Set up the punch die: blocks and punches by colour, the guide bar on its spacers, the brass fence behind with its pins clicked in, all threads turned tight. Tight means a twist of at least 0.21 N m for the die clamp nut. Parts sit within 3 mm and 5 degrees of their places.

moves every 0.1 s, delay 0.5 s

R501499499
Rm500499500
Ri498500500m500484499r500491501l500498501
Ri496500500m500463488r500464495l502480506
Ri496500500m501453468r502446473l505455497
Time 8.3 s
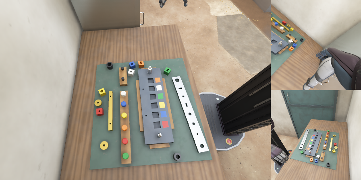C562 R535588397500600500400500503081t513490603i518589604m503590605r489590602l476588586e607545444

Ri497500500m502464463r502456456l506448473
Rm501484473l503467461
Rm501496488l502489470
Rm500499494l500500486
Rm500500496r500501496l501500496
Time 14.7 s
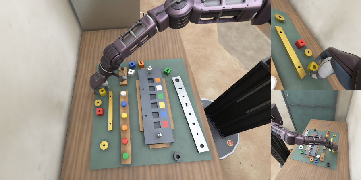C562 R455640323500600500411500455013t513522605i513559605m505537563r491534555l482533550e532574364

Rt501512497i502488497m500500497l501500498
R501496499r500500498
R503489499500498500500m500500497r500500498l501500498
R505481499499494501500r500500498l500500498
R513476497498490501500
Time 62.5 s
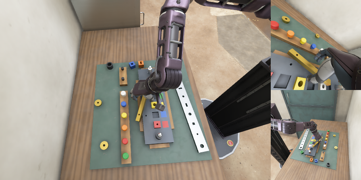C562 R502631309519598502406517529047t512510604i520570605m505570606r492534555l482532550e531552360

Rt500503499i500498499m500498499r499500500l500500501
Rt501509498i499495499m500495499r500500499l500500499
Rt500500501i500500501m500500501r500500501l500500501
Rt501508499i500496500m500496499r500500499l501500499
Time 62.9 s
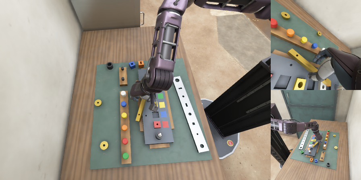C562 R501632309527596502408525530033t512516605i520562605m505562606r492534555l482532550e530553359

Rt500499500i500501500m500499500r500500501l501500501
R502500500t499497501m500501501
R502503500l500500501
R503506500
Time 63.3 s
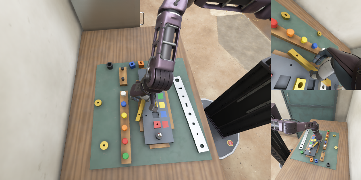C562 R501632309526596502408525530024t513522603i520558605m505558604r491534555l482533550e530553359

R503507500i500500501m500501500
R504507500
R503505500
R502503499
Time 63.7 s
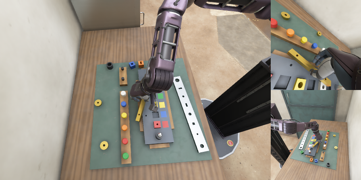C562 R501632309526596502408524530020t513524603i520558605m505556605r492534555l482533550e530553359

hold
hold
Rt500506500i500494500m500495500
hold
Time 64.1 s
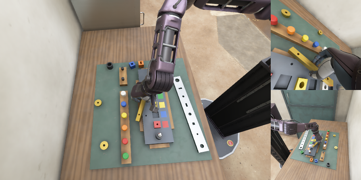C562 R501635309526596502408524530025t512521605i520559606m505558605r492534556l482533550e530555359

Rt500506500i500493500m500495500
Rt500505500i500493500m500495500
Rt500505500i500498500m500495500
R502499500t500503499i500496499m500499499
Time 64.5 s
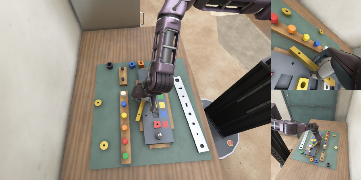C562 R502636309526596502408524530025t512521605i520558606m505558605r492534556l482533550e530555358

Rt501511496i499493497m500497497r500500499l500500499
Rt502518493i498489496m500493496r500500497l501500498
Rt502522491i498487495m500490496
R501497500l501500498
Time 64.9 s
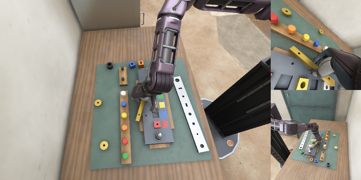C562 R502636309526596502408524530013t512526605i520552607m505552606r492534556l482533550e530555358

R501495500r500500498l501500498
R501493499t503520492r500500498
R502491499500499500500r500500498l500500498
R503492499499496503500
R503493500498492506500m498489495r500500498l500500498e501494506
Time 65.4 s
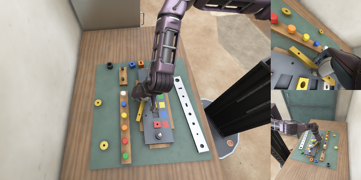C562 R502636309526596502408524531011t512528604i520551606m506552605r492534553l483533549e530555359

R503495500498490507500e502493509
R503497500498489507500
R504498500498490507500m500490495r500501498l500501499
R503497500497490507500
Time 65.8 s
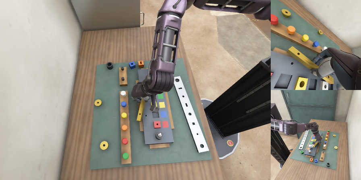C562 R502634309526596502408525530011t512528604i521551606m506552605r492533551l483533546e530554359

R504498500497490507500
R504499500498489507500
R504499501498489507500e502510515
R503498501498490507500e503511517
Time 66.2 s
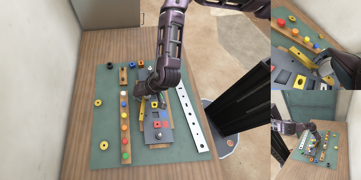C562 R502633309518598503403517517011t512528604i521551606m504552605r492533550l482533545e531552362

R503498501
R502499500499498502500
hold
R502498499500500500500
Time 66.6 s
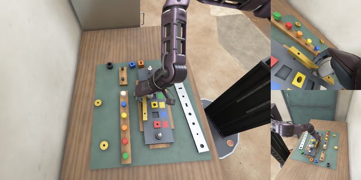C562 R503633309507600501400507502011t512528604i521551606m506552605r492534548l482534544e532553367

hold
Rt504521492r499501499l500501499
R501499500501501501500
R501501500502504503500
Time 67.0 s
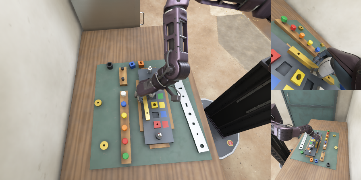C562 R503633310500600500400500493011t512528604i521551606m506552605r492534548l482534544e533556371

R501504499502505503500
R502505499501503502500
R502505500
R501505500
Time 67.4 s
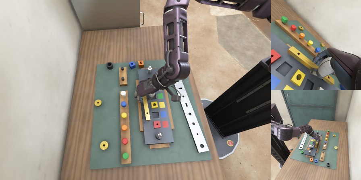C562 R503633310500600500400500493011t512528604i521551606m506552605r492534548l482534544e533556371

R501504500
hold
hold
R502499499500498500500
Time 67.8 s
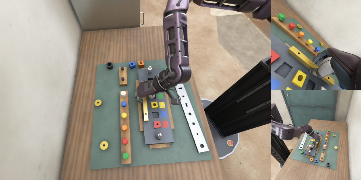C562 R503635310498600502400498498011t513528604i521551606m506552605r491535547l482535543e532557368

R502499499500497500500
hold
R501500500501499500500t502516494i498490496m499493497r500501500
Rt501506498i499497499m500498499
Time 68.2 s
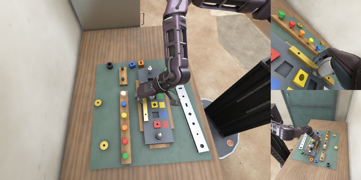C562 R503637310497600502400497498011t513528604i521551606m506552605r491535547l482535543e532559368

Rt500499500i500501500m500501500r500499500
Rt500497500i500503500m500503500r500499500
Rt500495500i500505500m500505500
Rt500495500i500506500m500506500r500499503l500500502
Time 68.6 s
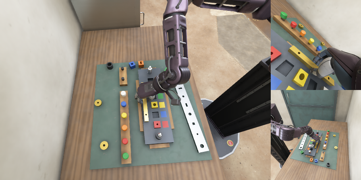C562 R503637310497600502400497495011t513528604i521551606m506552605r491535547l482535543e532559369

R501499499t500497500i499503500m500502500l500499503
Rr500499506l500498505
Rl500499503
Rl500500503
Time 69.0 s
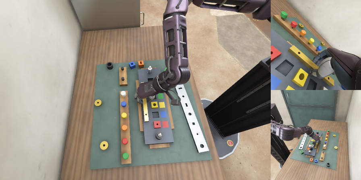C562 R503637310497600503400498495016t513525605i521553606m505554605r491535547l482535543e532559368

Rr500500502
R502496500
R502493500l501500501
R501490499r500501501
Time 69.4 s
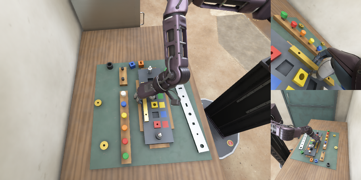C562 R503637310498600503400498495023t513522605i520557606m505557605r491533552l482533547e532559368

R501488499
R501489499e501491503
R501492500e501494502
Re500497501
hold
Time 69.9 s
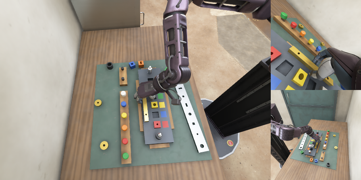C562 R503636310497600503400498495023t513522605i520557606m505557605r491533555l482533549e532558369

hold
hold
hold
Rt500499500i500501500
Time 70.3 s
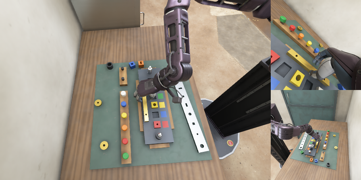C562 R503632310497600503400498494023t513522605i520557606m505557605r492534555l482533550e532555369

Rt499493501i499509501m499494497
Rt500481501i497521501m499482481
Rt500473500i495527499m500481467
Rt500475498i495522497m501488465
Ri495512497m501498479
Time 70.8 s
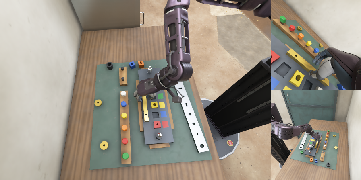C562 R503632310497600503400498495023t513522605i520557606m505557605r492534555l482533550e532555369

Rt500493498m500500490
Ri499501499m500500496
hold
Rt500503501i500497501
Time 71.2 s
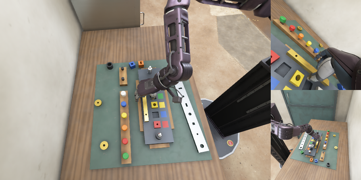C562 R503632310497600503400498495041t513505606i517577607m504540586r492534555l482533550e532555369

R497496503499497500500t500511501i500487500
R493491508499492500500t500511501
R487490516500487500500t500513500i500491499e510501532
R482492521500484500500t500511500i500489500e512506535
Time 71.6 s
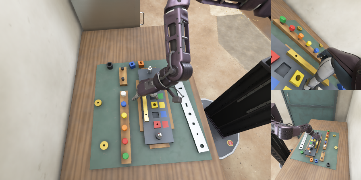C562 R503632310497600503400498495060t512490603i513588604m505537564r492534555l482533550e532555369

R480495522500482499500t500512500i500487500e514508536
R480497522499481499500t500512500i500488500
R482499520499481500500t500510500i500495500
R482498520500481500500t500509500i500495500e510503519
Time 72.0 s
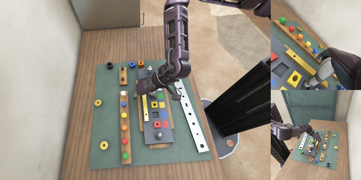C562 R502630311498600502401498490045t513499605i513575606m505537563r492534555l482533550e533554373

R482499520500482499500t500500499i500496500m500500499e509504516
R481500521500481499500t500501500i500498500e507505512
R480502522500481500500t500504499i500496499e505504508
R479503523500482500500t501513498i501489497m500500498r500500498l500500499
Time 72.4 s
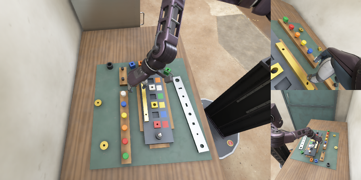C562 R494628320499600501406499466025t513512605i513562605m505537563r492534555l482533550e539557386

R482505519500485501500t500501500i500499500m500500501r500499500l500499501
R487507514500488501500t501506499i501494499m500500499r500500499l500499500
R494505507500492500500t499496501i499506501m500500501r500500501l500500501
Rm500500501
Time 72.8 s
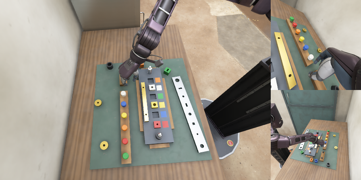C562 R487628329500600500418500442017t512518604i513558605m505537562r492534555l482533550e543558392

hold
hold
Rt500499500
R501501499
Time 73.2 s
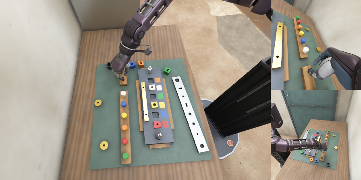C562 R479630337499600500432499426008t513524604i513553604m505537562r492533555l482533550e543561393

R502505500
R502509500501500500500
R502513500
R501513499
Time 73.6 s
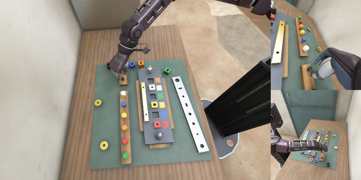C562 R478631338500600499435500424012t512522604i513557605m505537563r492534555l482533550e543562392

R501508499
hold
hold
Rt500505500i500497500
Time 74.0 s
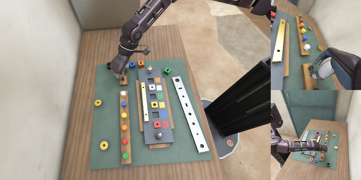C562 R479634338500600500435500424013t512521604i513557605m505537563r492534555l482533550e542563392

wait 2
Rt500504500i500497500
Rt500503500i500497500
Rt500503500i500497500
Rt500504500i500496500
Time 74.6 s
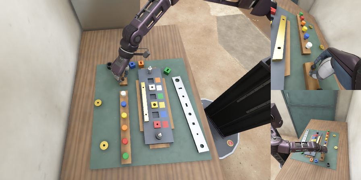C562 R479637338500600500435500424012t512522604i513556605m505537563r492534555l482533550e542564391

Rt500502499i500498499
Rt501508497i501492497m500500498r500500498l500500499
Rt501514495i502487495m500500497l501500498
R501498500t502515495i503486495r500500497
R501495500m500500497l501500498
